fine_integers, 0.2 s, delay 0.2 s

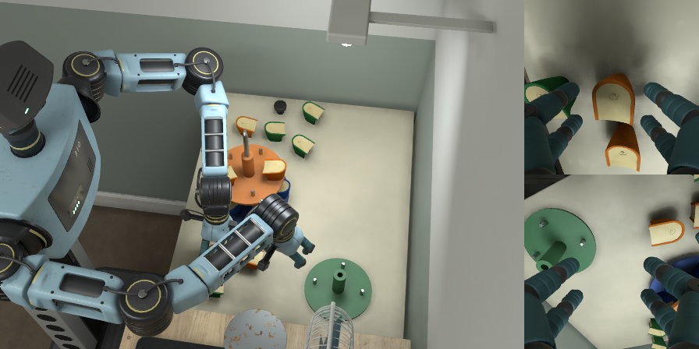R 564 3 179, 6 16 -99, -93 36 0, 60, tips 19 -38 131, 19 38 131, -19 39 131, -19 -39 131. L 386 35 57, -3 -19 -98, 10 98 -19, 61, tips 19 38 131, 19 -39 131, -19 -39 131, -19 39 131. Base. Camera 671 -664 1537, -12 53 -84, 99 16 -4
56354,331,17865,-16901,24746,1488,6048,1861,-3833,13065,1857,3835,13111,-1857,3891,13123,-1857,-3864,13079,38627,3543,5740,-1617,-31059,3009,6086,1909,3847,13145,1857,-3859,13117,-1857,-3871,13081,-1857,3895,13080,0,0,0

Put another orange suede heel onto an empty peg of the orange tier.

56372,336,17857,-16902,24746,1486,6028,1856,-3776,13067,1857,3828,13118,-1857,3883,13131,-1857,-3826,13078,38624,3565,3941,-1640,-31113,3000,6116,1904,3855,13149,1857,-3947,13117,-1857,-3918,13081,-1857,3943,13080,-8,15,1
